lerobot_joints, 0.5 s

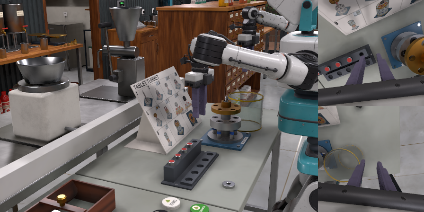R joints 119 73 -95 117 -72 106 -119, 359 -335 248, 0 0 -100, -26 -97 0, 35. L joints 110 40 -105 111 104 -83 55, 418 153 159, 1 -1 -100, -23 -97 1, 34. Torso joints 342. Base. Camera -76 1468 614, 43 -85 -29, -89 -45 -2
{"right_j1.pos": 118.9, "right_j2.pos": 72.7, "right_j3.pos": -95.1, "right_j4.pos": 117.1, "right_j5.pos": -71.6, "right_j6.pos": 105.6, "right_j7.pos": -118.5, "right_grip.pos": 28, "left_j1.pos": 110.4, "left_j2.pos": 39.7, "left_j3.pos": -105.0, "left_j4.pos": 110.7, "left_j5.pos": 103.9, "left_j6.pos": -82.5, "left_j7.pos": 54.7, "left_grip.pos": 27, "t1.pos": 341.6, "forward.pos": 0.0, "left.pos": 0.0, "turn_left.pos": 0.0}

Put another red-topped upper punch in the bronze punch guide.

{"right_j1.pos": 118.7, "right_j2.pos": 72.8, "right_j3.pos": -95.2, "right_j4.pos": 117.1, "right_j5.pos": -71.8, "right_j6.pos": 105.5, "right_j7.pos": -118.7, "right_grip.pos": 27, "left_j1.pos": 107.1, "left_j2.pos": 54.5, "left_j3.pos": -111.3, "left_j4.pos": 113.7, "left_j5.pos": 96.2, "left_j6.pos": -79.6, "left_j7.pos": 54.6, "left_grip.pos": 27, "t1.pos": 342.4, "forward.pos": 0.1, "left.pos": 0.0, "turn_left.pos": 0.0}
